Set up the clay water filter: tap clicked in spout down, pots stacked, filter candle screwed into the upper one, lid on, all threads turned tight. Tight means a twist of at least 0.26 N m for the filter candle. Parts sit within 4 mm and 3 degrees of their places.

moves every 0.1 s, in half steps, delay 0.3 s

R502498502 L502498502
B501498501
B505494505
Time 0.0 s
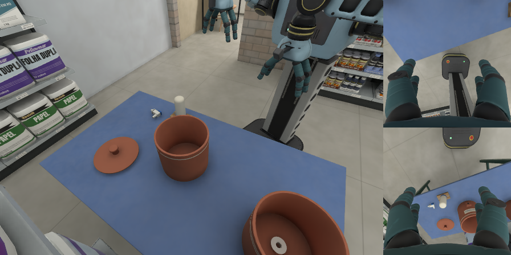C546 R523559434500600500561500420111t519434631i519566631m481566631r481434631e527517509 L566577371500600500439500580112t519566631i519434631m481434631r481566631e638533346

B510487511
B516480517
L496502502 B521473522
R496502504 B527467526
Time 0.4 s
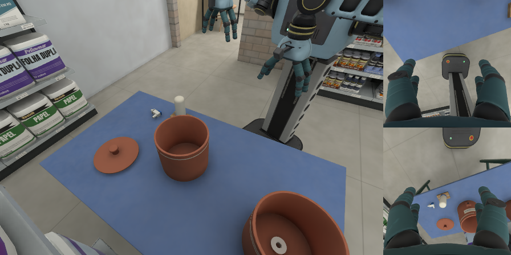C546 R522558433500600500561500421111t519434631i519566631m481566631r481434631e526517509 L566577371500600500439500579112t519566631i519434631m481434631r481566631e637533347

B531462531
B535458535
B538454539
B541450542
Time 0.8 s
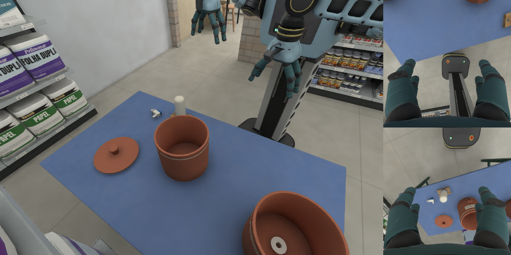C546 R512559430500600500565500424111t519434631i519566631m481566631r481434631e511517505 L559577370500600500434500576112t519566631i519434631m481434631r481566631e632533350

B544447544
B546445546
B548444547
B548443548
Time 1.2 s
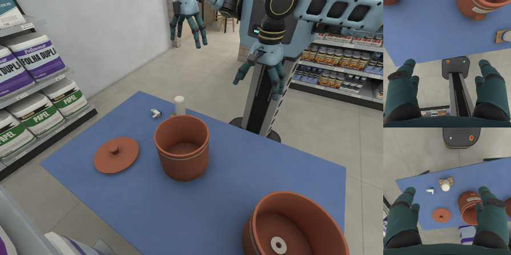C546 R493559421500600500573500432111t519434631i519566631m481566631r481434631e483517496 L546577367500600500427500568112t519566631i519434631m481434631r481566631e621533355

B547443547
B546444547
B545446545
B543449543
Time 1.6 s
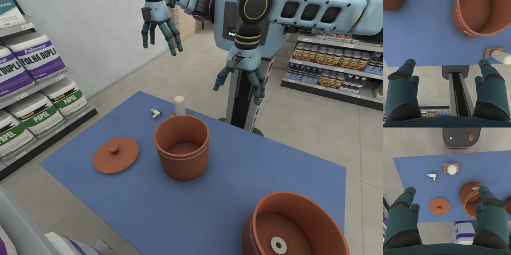C546 R467559406500600500583500444111t519434631i519566631m481566631r481434631e451517481 L529577361500600500417500556112t519566631i519434631m481434631r481566631e606533360

B540452540
B537455537
B533460533
B528465529
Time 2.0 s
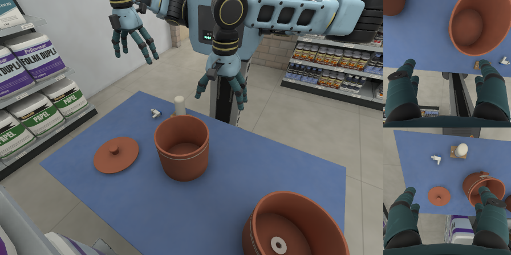C546 R448559391500600500589500455111t519434631i519566631m481566631r481434631e422517463 L515577354500600500411500545112t519566631i519434631m481434631r481566631e592533363

B524471524
B519477519
B513483514
B507490509
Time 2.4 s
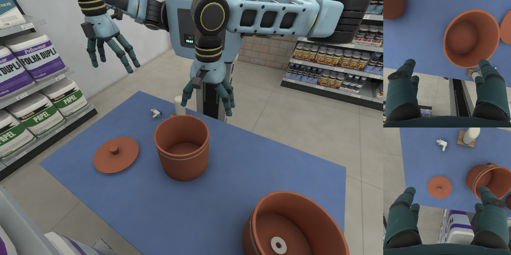C546 R436559378500600500593500464111t519434631i519566631m481566631r481434631e402517446 L505577347500600500407500536112t519566631i519434631m481434631r481566631e581533364

hold
hold
hold
hold
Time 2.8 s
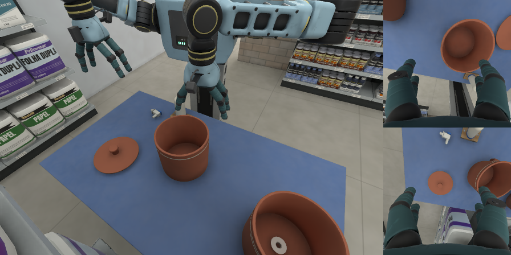C546 R432559373500600500594500467111t519434631i519566631m481566631r481434631e394517438 L502577345500600500406500533112t519566631i519434631m481434631r481566631e576533364

hold
hold
hold
hold
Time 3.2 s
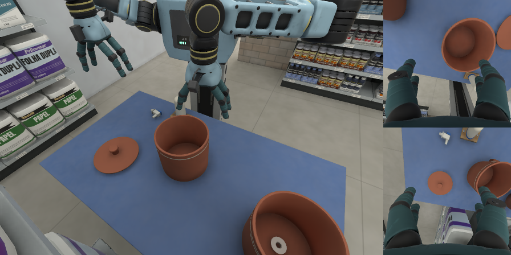C546 R432559373500600500594500467111t519434631i519566631m481566631r481434631e394517438 L503577345500600500406500533112t519566631i519434631m481434631r481566631e576533364

hold
hold
L498500520500494500500t500498500i500502500m500502500r500497500
L493500544500488500500t500488500i500512500m500512500r500488500
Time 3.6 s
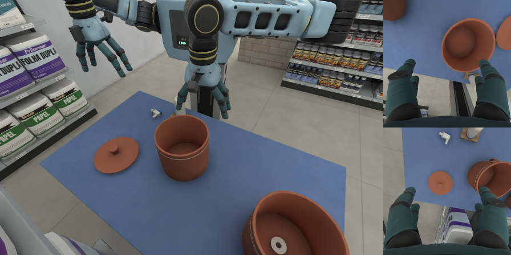C546 R432559373500600500594500467111t519434631i519566631m481566631r481434631e394517438 L503577345500600500406500533112t519566631i519434631m481434631r481566631e576533364

L487498586498476502500t500488500i500512500m500512500r500488500
L478498620498466502500t500489500i500511500m500511500r500489500
L468498646498458504500t500489500i500511500m500511500r500489500
L456498655498452504500t500489500i500511500m500511500r500489500
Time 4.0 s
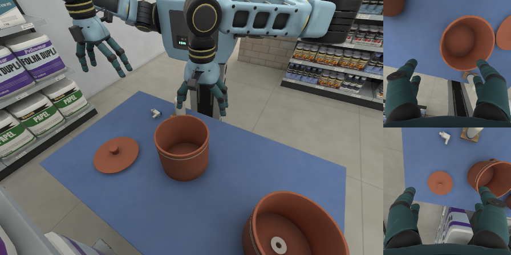C546 R432559373500600500594500467111t519434631i519566631m481566631r481434631e394517438 L502577349500600500404500529103t519559632i519440632m481440632r481560632e576533364

L440500655498450504500t500489500i500511500m500511500r500489500e428460499
L426502649500450504500t500489500i500511500m500511500r500489500e402454503
L412512641500452504500t500489500i500511500m500511500r500489500
L402526631500452504500t500494500i500511500m500511500r500489500
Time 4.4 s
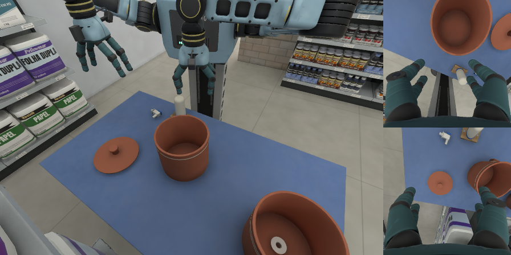C546 R432559373500600500594500467111t519434631i519566631m481566631r481434631e394517438 L498577368498600498400499509079t519547631i519451632m481451632r481548631e574530364

L396550615500452506500t500495500i500505500m500505500r500495500
L395572599500450506500t500497500i500505500m500505500r500495500
L397594581500450508500t500496499i500505499m500505499r500495499
L399612567500450508500t500490498i500515497m500515497r500486497
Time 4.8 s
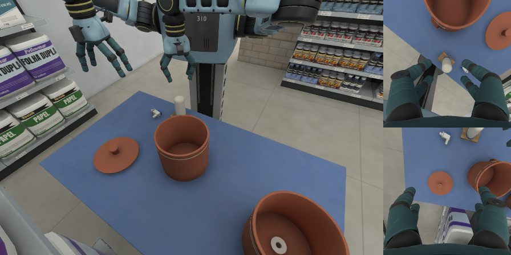C546 R432559373500600500594500467111t519434631i519566631m481566631r481434631e394517438 L482579394498600495403497477053t519534631i519465632m481465632r481535632e555523365

L405624555500450510500t500499500i500501500m500501500r500499500
L411632545500452510500
L421636539500452510500i500494501m500494501
L434634531500456510500t500502500
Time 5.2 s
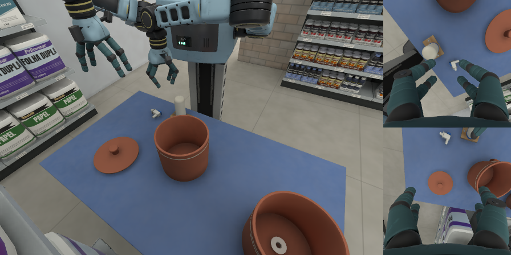C546 R432559373500600500594500467111t519434631i519566631m481566631r481434631e394517438 L466593406497600494411495454042t519529631i519471631m481471631r481529631e532524370

L450610523500464508500e442564531
L468582514500474508500e464562518
L484546508500484506500e484542506
Le494528500
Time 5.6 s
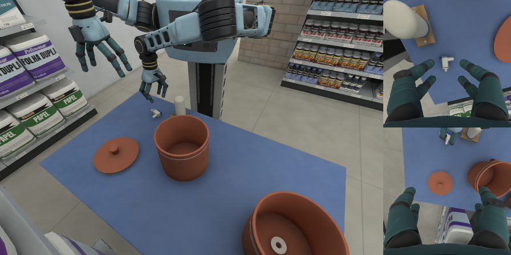C546 R432559373500600500594500467111t519434631i519566631m481566631r481434631e394517438 L451618413495600493430492429045t519531631i519469631m481469631r481530631e515533378

hold
hold
hold
hold
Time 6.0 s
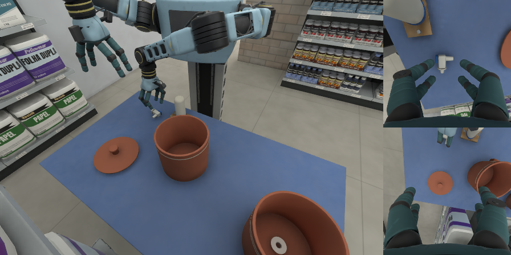C546 R432559373500600500594500467111t519434631i519566631m481566631r481434631e394517438 L448626415494599492437490423046t519531631i519469631m481469631r481531631e510541380

hold
hold
L504498502
hold
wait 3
